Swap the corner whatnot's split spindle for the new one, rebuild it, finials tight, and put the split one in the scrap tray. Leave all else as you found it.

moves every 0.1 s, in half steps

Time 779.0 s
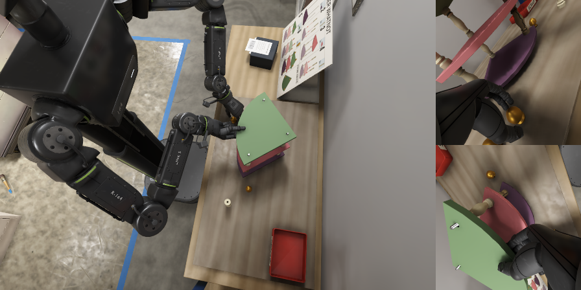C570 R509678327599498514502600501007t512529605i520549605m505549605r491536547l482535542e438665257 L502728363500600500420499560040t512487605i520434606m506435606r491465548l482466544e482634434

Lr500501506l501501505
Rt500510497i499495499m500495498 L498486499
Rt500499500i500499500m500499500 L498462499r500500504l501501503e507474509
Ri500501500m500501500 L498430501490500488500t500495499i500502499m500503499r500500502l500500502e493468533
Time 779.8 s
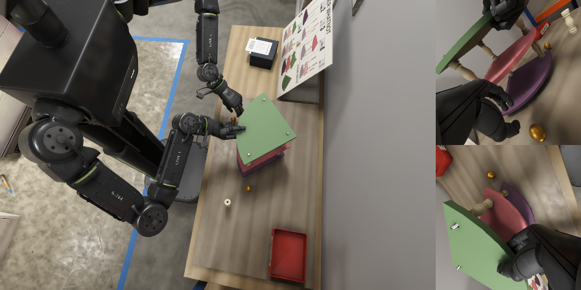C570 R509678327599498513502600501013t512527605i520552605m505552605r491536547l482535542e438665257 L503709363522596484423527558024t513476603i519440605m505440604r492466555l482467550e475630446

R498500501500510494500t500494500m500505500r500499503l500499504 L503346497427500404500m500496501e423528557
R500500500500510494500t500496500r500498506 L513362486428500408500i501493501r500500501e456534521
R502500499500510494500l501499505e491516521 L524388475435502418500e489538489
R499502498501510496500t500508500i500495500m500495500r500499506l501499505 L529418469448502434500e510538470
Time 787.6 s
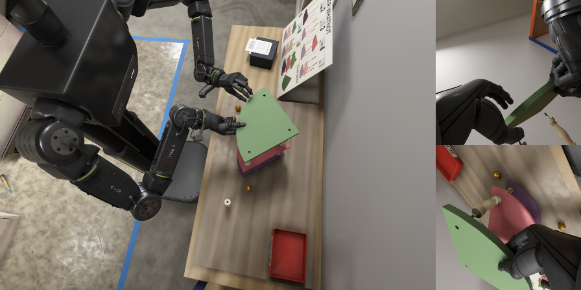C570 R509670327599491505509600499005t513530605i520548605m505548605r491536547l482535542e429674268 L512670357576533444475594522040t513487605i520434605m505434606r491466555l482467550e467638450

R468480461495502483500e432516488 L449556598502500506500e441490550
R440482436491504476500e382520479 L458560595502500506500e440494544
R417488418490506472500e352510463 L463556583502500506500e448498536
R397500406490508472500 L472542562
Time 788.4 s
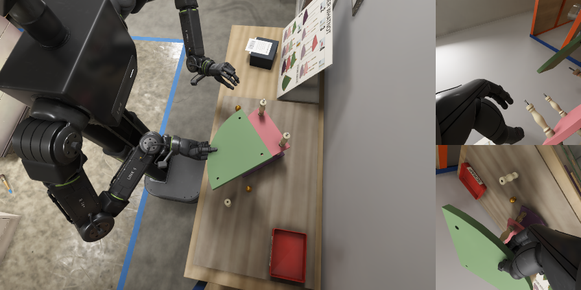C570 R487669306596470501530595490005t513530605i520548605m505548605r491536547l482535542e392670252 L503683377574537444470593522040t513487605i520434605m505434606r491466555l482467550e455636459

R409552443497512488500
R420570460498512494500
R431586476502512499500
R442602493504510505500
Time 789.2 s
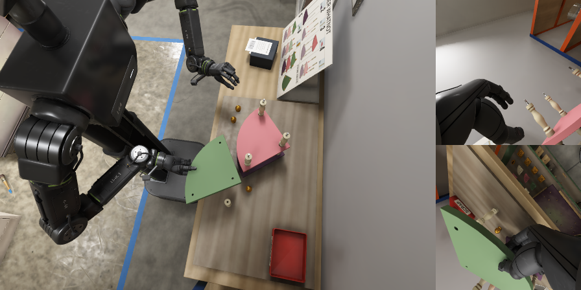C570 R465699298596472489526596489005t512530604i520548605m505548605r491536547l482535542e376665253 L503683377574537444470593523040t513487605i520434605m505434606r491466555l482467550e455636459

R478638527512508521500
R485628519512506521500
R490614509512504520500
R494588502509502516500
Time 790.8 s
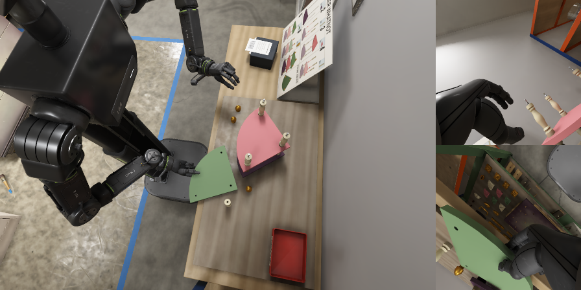C570 R463731302598491482509600499006t512530604i519548605m506549605r491536547l482535542e379673264 L503684377574537444470593522040t513487605i520434605m505434606r491466555l482467550e455636459

R498506499t500499500i500501500m500501500
R498504499500500500500t500499500i500501500
Rt500499500i500502500m500502500
Rt500498499i500502499m500502499
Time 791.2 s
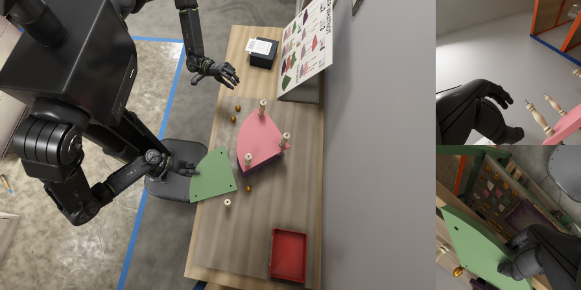C570 R463732302598491482509600499011t512527605i520551606m505551605r491536547l482535542e379673264 L503683377574537444470593522040t513487605i520434605m505434606r491466555l482467550e455636459

Rt500494499i500505499m500505499r500499501l500500501
Rt501489499i500510500m500511500
Ri500510501r500498505l500499503
Rr500499504l501498505
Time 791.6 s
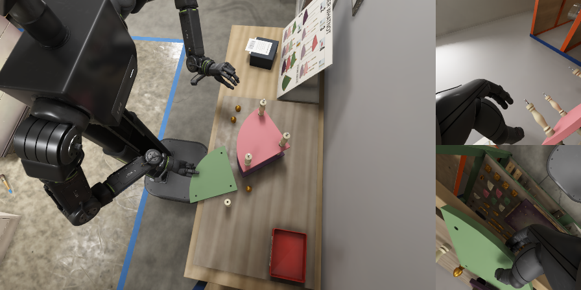C570 R463732302598491482509600499028t513519604i520559605m505560605r491535548l481535544e379673264 L503683377574537444470593522040t513487605i520434605m505434606r491466555l482467550e455636459

Rt500498500i500502500m500502500l500499504
R488500501r500501503
R472502504r500501503l500500501
R452502507l500500501
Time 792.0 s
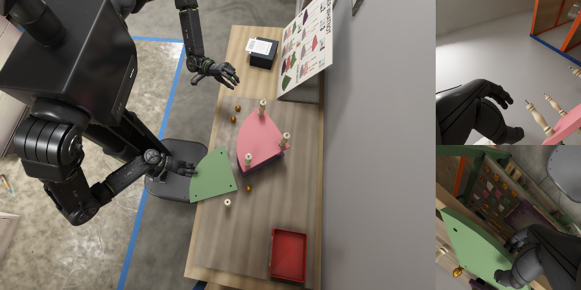C570 R461732302598491482509600500032t513517604i520561605m505562605r491535553l481534548e379673264 L503684377574537444470593522040t513487605i520434605m505434606r491466555l482467550e455636459

R441504510r500500502
R441504510l501500501
R450504508r500499501
R466502505
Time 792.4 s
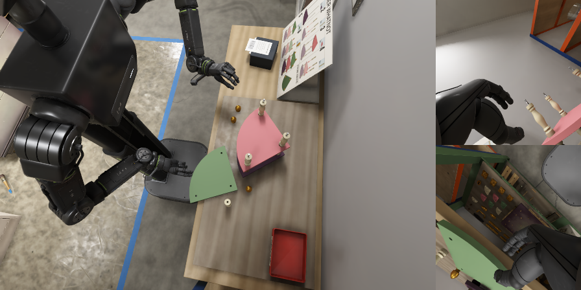C570 R453733304598491482509600500032t513517604i520561605m505562605r491535555l482534549e375671265 L503683377574537444470593522040t513487605i520434605m505434606r491466555l482467550e455636459

Rl500500501
hold
hold
Rl500499501
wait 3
R499500498
hold
hold
R499500498i500502500m500499500
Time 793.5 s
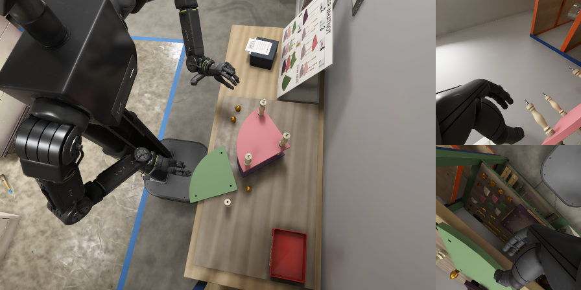C570 R451733304598491482509600499032t513517604i520561605m505562605r491534555l482533550e374671265 L503683377574537444470593522040t513487605i520434605m505434606r491466555l482467550e455636459

Rt500494501i499509501m499492497
Rt500484501i496518501m499482483
Rt500476500i494523499m500476467
Rt500478498i495519497m501483462
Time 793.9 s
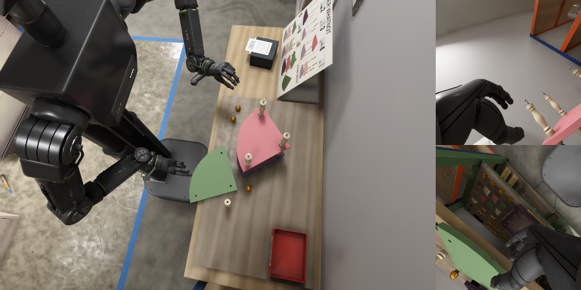C570 R451733304598491482509600499045t513503606i517578607m504544589r491534555l482533550e374671265 L503683377574537444470593522040t513487605i520434605m505434606r491466555l482467550e455636459

Ri496511497m501493475
Rm500499491
Rm500500497
Rm500500498
hold
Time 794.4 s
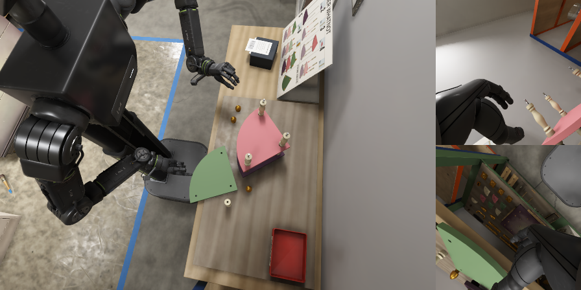C570 R451733304598491482509600499060t513490603i513589604m505536564r491534555l482533550e374671265 L503683377574537444470593522040t513487605i520434605m505434606r491466555l482467550e455636459

hold
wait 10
R501488510520512497500t500509502i500491502
R503472526542524494500t500514502i500485502e495502512
R507450546573542488500t500516501i500484501
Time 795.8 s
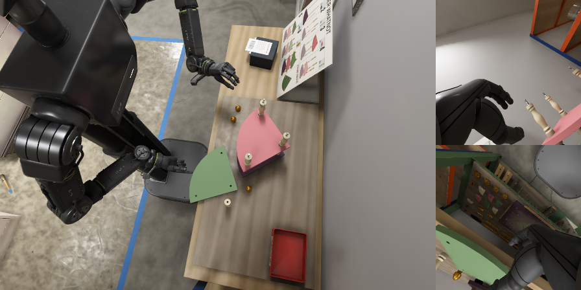C570 R451731306596492474511599511046t513499605i513578606m505537563r491534555l482533550e373671265 L503683377574537444470593522040t513487605i520434605m505434606r491466555l482467550e455636459

R510434557596554486500t500511500i500488500
R517424560612564483500t500509500i500491500
R527422553617568481500t500505500i500495500
R546426531620570483500t500505500i500496500
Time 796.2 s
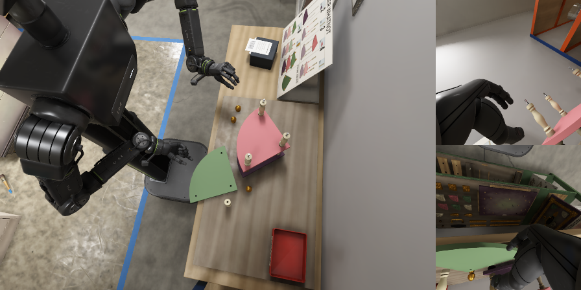C570 R454720314581510443531575558030t513509605i513567605m505537563r491534555l482533550e370671271 L503683377574537444470593522040t513487605i520434605m505434606r491466555l482467550e455636459

R564432507622570482500
R579436486622570484500t500499500i500499500
R588438473623570486500t501512498i501486498m500500499r500500499l501500499
R590438466623570488500t500501500i499500500m500500499r501500500l501500500
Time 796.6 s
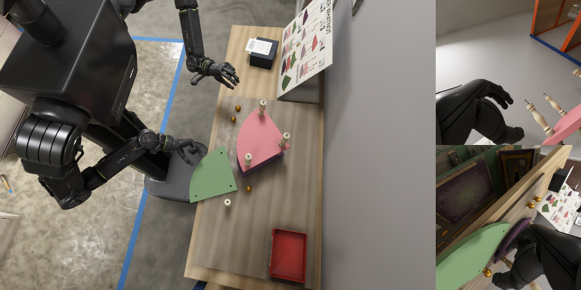C570 R465711312558549435563524574021t513515604i513560605m505537562r491534555l482533550e370672276 L503683377574537444470593522040t513487605i520434605m505434606r491466555l482467550e455636459

R590438464623568488500t501512498i501490498l501500499e528518517
R587440463622568491500t499496501i499507501m500500501r500500501l500501500e531520520
R587442461622568491500l500501500e537522527
R586444459623570493500t499494501i499507501l500500501e541522536
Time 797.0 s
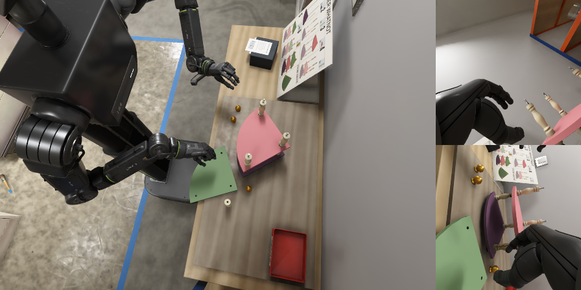C570 R478704308541581458585483550022t513516605i513563605m505537562r492534556l482533550e374675279 L503683377574537444470593522040t513487605i520434605m505434606r491466555l482467550e455636459

R586444457625570494500t500497500e552522523
R586446457623570494500e560520508
R584448458624570496500e568518489
R584452458624568498500e570514482
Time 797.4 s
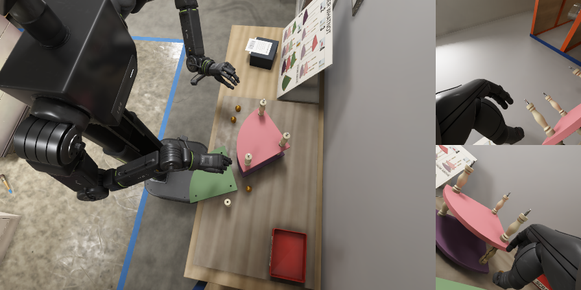C570 R493695303536593511593466487026t513513605i512566606m505537563r492534556l482533551e383679282 L503684377574537444470593522040t513487605i520434605m505434606r491466555l482467550e455636459

R580454459622568499500e567512481
R571458463612562500500e559510488
R562464468598554500500e549506490
R545472477575540500500e537504498
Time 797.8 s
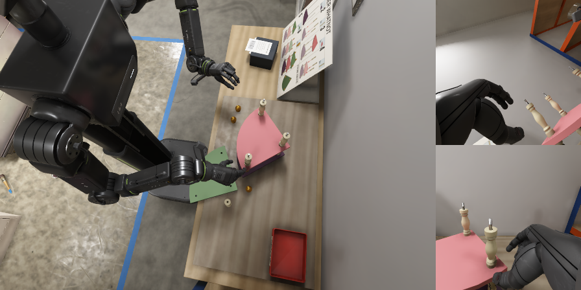C570 R504689299544577547582486445026t513513605i512566606m505537563r492534556l482533551e393681279 L503684377574537444470593522040t513487605i520434605m505434606r491466555l482467550e455636459

R531482483552530500500e526502497
R516490489529518500500
hold
hold
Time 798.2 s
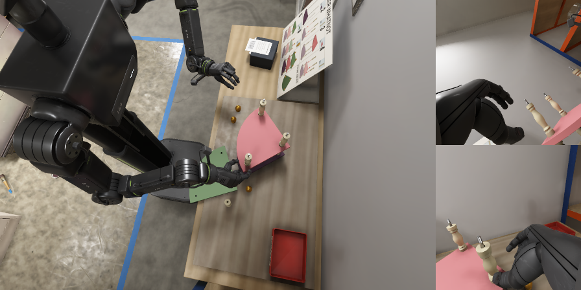C570 R509686297551564557574500433026t513513605i512566606m505537563r492534556l482533551e397681279 L503684377574537444470593522040t513487605i520434605m505434606r491466555l482467550e455636459

hold
hold
R505510509t500503500i500498500l500500499e507500494
R512520520499500498500t500507499i500493499m500500499r500500499e512500490
R518528526t500503500i500497500e517500495
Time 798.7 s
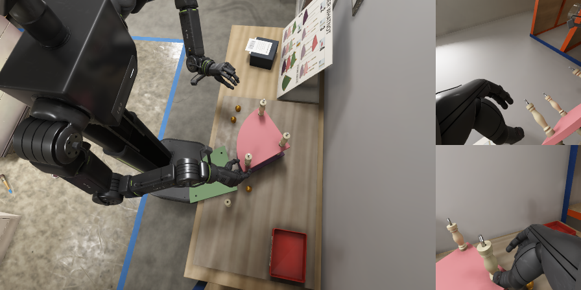C570 R509687298551565557574500433024t513514605i512565606m505537563r492534556l482533550e397681278 L503684377574537444470593522040t513487605i520434605m505434606r491466555l482467550e455636459

R520528526t500504500i500496500e518502505
R519524522t500507499i501493499m500500499r500500499l500500499e517502508
R514520519t500504500i500495500m500500501r500500501l500500501e516502504
R508512512t500499500i500499500m500500501r500500501l500500501e511500501
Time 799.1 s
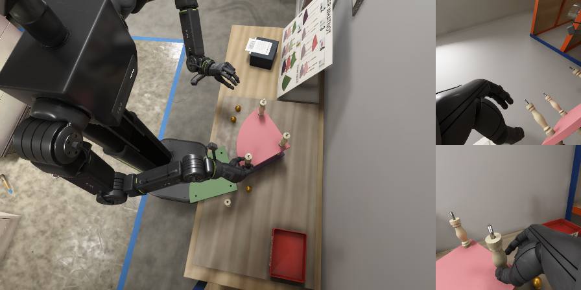C570 R513691302552564557574499433014t513521604i513558605m505536561r492534555l482533549e400681279 L503684377574537444470593522040t513487605i520434605m505434606r491466555l482467550e455636459

R504506505t500503500i500497500m500500501r500500501l501500500e506500498
Rt500501500i500499500e504500499
Rt500502500i500497500
Rt500506499i500493499m500500498r500500498l500500499
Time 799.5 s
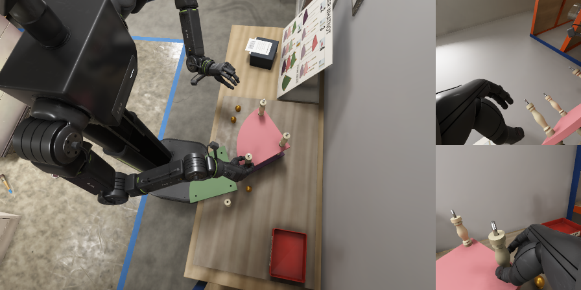C570 R514693303552564557574499433012t513522604i513556605m505536562r492534556l483533550e401681279 L503684377574537444470593522040t513487605i520434605m505434606r491466555l482467550e455636459

Rt501511497i502489497m500500497l500500498
Rr500500497
Rt501512497i502490497m500500497l501500498
Ri501491497m500500497r500500498l501500498
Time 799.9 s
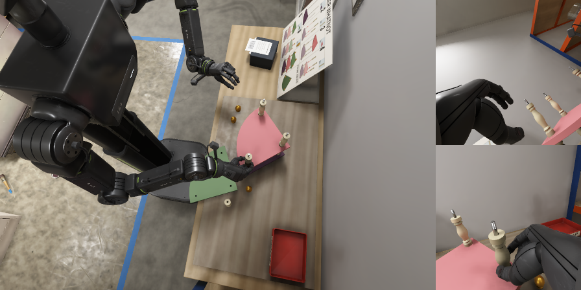C570 R514693303552564557574499433008t513524604i514552605m505536559r492534553l482533548e401681279 L503684377574537444470593522040t513487605i520434605m505434606r491466555l482467550e455636459

Rr500500498
Rm500500497r500500498l500500498
Rr500500498l500500498
hold
Rm500500498r500500498l500501498
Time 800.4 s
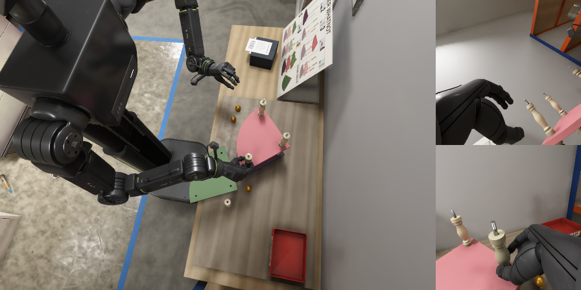C570 R514693303552564557574499433008t513524604i514552605m505537555r492533549l482533544e401681279 L503684377574537444470593522040t513487605i520434605m505434606r491466555l482467550e455636459

hold
hold
R497498497m500501499r500501499l500501499
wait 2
R497482497
R497464497r499501499
R497436497
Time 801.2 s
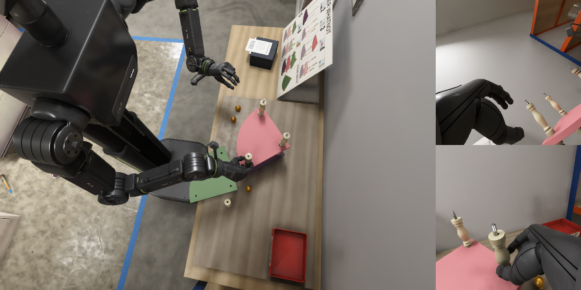C570 R514691303552564557574499433009t513524604i514552605m505537553r492535548l482535543e401681278 L503684378574537444470593522040t513487605i520434605m505434606r491466555l482467550e455636459

R497416497
R497402497
R497396497
R498396499
